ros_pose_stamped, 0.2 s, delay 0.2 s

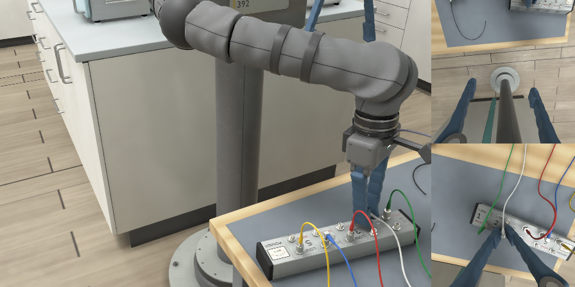R 694 -131 55, 8 3 -100, 39 -92 0, 10. L 416 2 262, 0 0 -100, -24 -97 0, 124. Camera 1103 -607 546, -77 37 -52, 43 90 -1
right_pose: {position: {x: 0.6938, y: -0.1309, z: 0.0551}, orientation: {x: -0.979, y: -0.201, z: -0.042, w: 0.008}}
right_gripper: {position: 0.0102}
left_pose: {position: {x: 0.4160, y: 0.0021, z: 0.2620}, orientation: {x: 0.993, y: -0.120, z: 0.000, w: 0.001}}
left_gripper: {position: 0.1240}

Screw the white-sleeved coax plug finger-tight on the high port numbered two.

right_pose: {position: {x: 0.6937, y: -0.1315, z: 0.0551}, orientation: {x: -0.950, y: 0.309, z: -0.040, w: -0.014}}
right_gripper: {position: 0.0004}
